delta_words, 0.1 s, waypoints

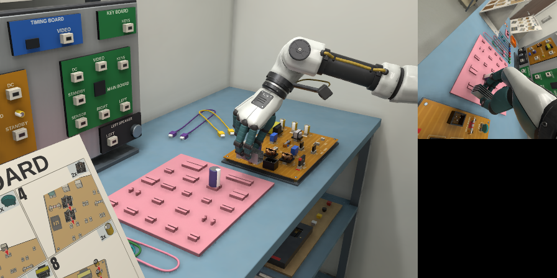R 106 412 896, -16 98 14, -66 0 -75, 17, tips 15 31 124, 24 63 125, 6 63 125, -10 41 58, -21 40 52. Base. Camera 489, 1 40 92, 100 -3 0

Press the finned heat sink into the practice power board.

R right 45 up 14 away 41 cw 17 close 15t502518494i498492498m500491496r500500500l500500499 B500500500
